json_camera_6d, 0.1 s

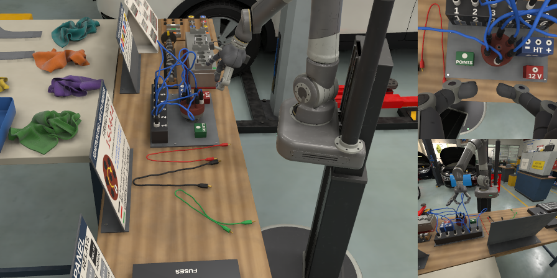R 31 -214 1944, -43 75 51, -9 -60 80, 28, tips 0 -27 157, 30 125 157, 0 24 160, -30 125 157. Base. Camera 1171, 3 -80 -60
{"arm": {"position": [0.031, -0.214, 1.944], "rotation": [-0.898, -0.299, -0.323, -0.089, -0.595, 0.799], "gripper": 0.028, "thumb": [0.000, -0.027, 0.157], "index": [0.030, 0.125, 0.157], "middle": [0.000, 0.024, 0.160], "ring": [-0.030, 0.125, 0.157]}, "base": [0.000, 0.000, 0.000]}

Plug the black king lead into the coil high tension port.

{"arm": {"position": [0.040, -0.205, 1.920], "rotation": [-0.941, -0.212, -0.264, -0.090, -0.596, 0.798], "gripper": 0.029, "thumb": [0.000, -0.027, 0.157], "index": [0.030, 0.125, 0.157], "middle": [0.000, 0.025, 0.160], "ring": [-0.030, 0.125, 0.157]}, "base": [0.000, 0.000, 0.000]}
